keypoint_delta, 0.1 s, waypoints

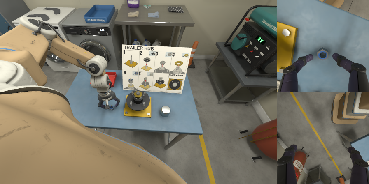R 518 294 -95, 0 100 0, -81 0 58, 126, tips 0 -74 146, 0 74 147. L -171 598 324, 0 100 0, -96 0 -28, 48, tips 0 33 146, 0 -32 147. Base. Head 36 54. Camera 629, 0 81 59, 100 0 0

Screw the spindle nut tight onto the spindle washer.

R500500500 L500512500507501501495500498t500496500i500506499 B500501500 E499500
